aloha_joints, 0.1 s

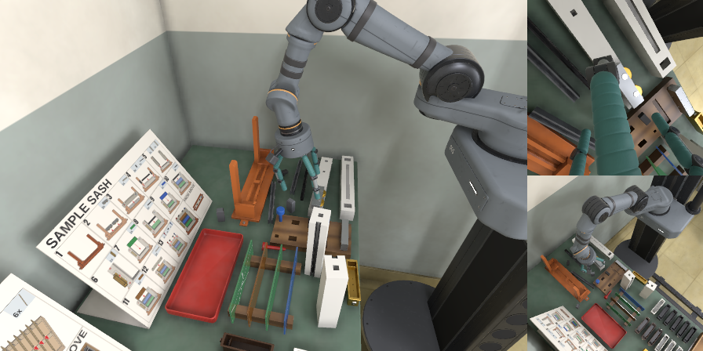R joints 29 -21 56 107 -9 37 71, 475 -115 838, -26 4 -97, -97 -2 26, 122. Torso joints 828. Base. Camera 478 600 1468, 14 -76 -64, -99 -15 -3
[0.502, -0.359, 0.979, 1.874, -0.159, 0.641, 1.241, 0.96, 0.828, 0.000, 0.000, 0.000]

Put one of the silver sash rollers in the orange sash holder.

[0.487, -0.339, 1.026, 1.827, -0.171, 0.649, 1.361, 0.96, 0.828, 0.000, 0.000, 0.000]
